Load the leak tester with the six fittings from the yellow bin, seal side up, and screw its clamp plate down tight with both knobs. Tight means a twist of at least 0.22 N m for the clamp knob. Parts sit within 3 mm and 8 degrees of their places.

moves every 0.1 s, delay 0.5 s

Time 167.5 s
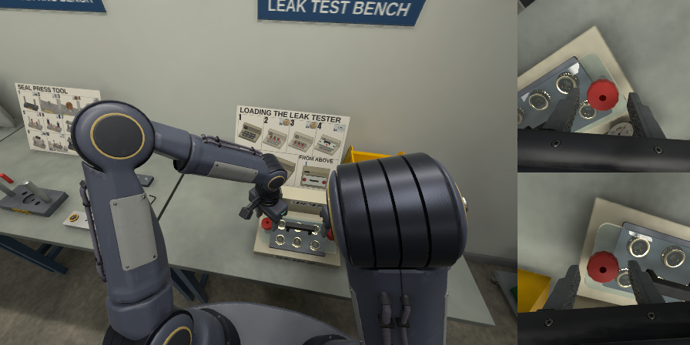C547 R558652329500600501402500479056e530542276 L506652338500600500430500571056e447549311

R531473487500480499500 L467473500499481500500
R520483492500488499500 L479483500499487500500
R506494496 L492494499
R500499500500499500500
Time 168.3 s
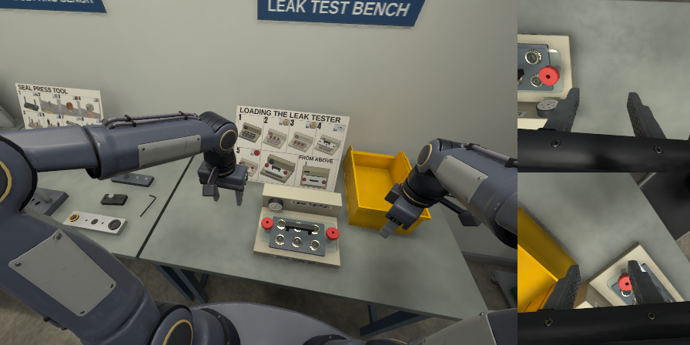C547 R584625319499600500429500430056e556532254 L479625339500600500402500522056e430539284

hold
L501499499
hold
hold
hold
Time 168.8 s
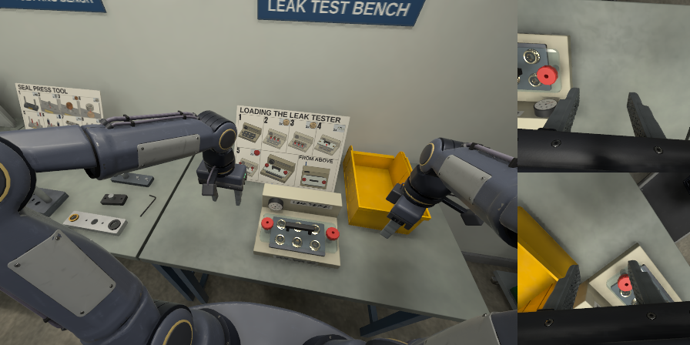C547 R584625319499600500430500429056e556532253 L478625338500600499402500522056e430538283

hold
hold
hold
hold
hold
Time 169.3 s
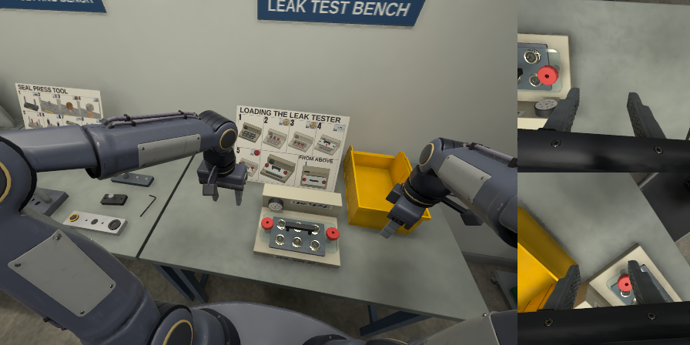C547 R584625319499600500430500429056e556532253 L479625338500600499402500522056e430538284

hold
hold
hold
hold
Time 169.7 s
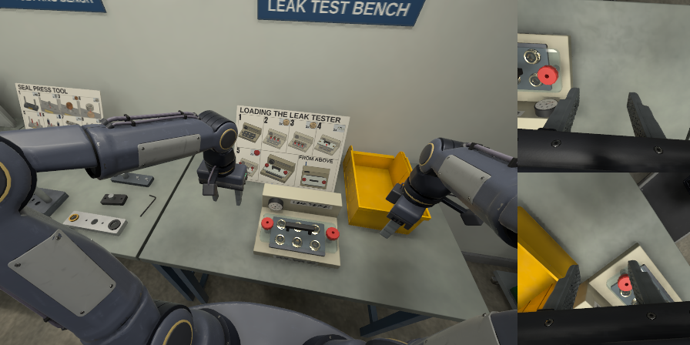C547 R584625319499600500430500429056e556532253 L479625338500600499402500522056e430538284

hold
hold
hold
hold
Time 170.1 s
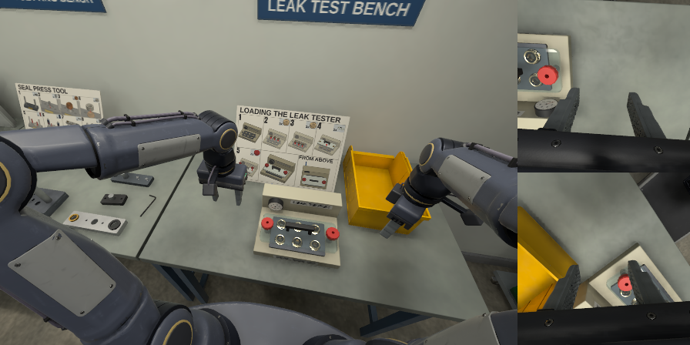C547 R584625319499600500430500429056e556532253 L479625338500600499402500522056e430538284

done
